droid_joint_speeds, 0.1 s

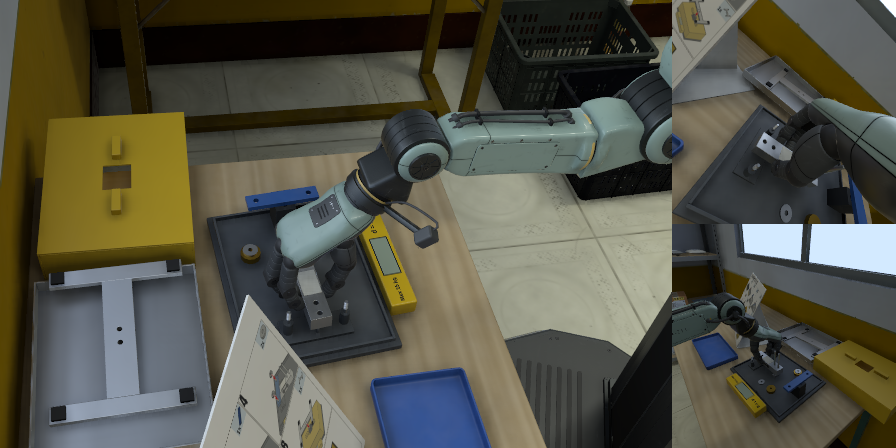R joints -25 3 93 1 -59 -2, 546 247 58, 0 0 -100, 89 46 0, 23, tips 19 34 148, 31 76 150, 9 77 150, -13 52 67. Torso joints 779. Base. Camera 444 925 951, 8 -67 -74, -98 -20 8

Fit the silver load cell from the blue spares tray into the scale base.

[-0.16, -0.07, 0.03, -0.31, 0.15, 0.26, 0.92, 0.000, 0.000, 0.000, 0.000, 0.000, 0.000, 0.000, 0.000, 0.000, 0.000, 0.000, 0.000, 0.000, 0.000, 0.000, 0.00]
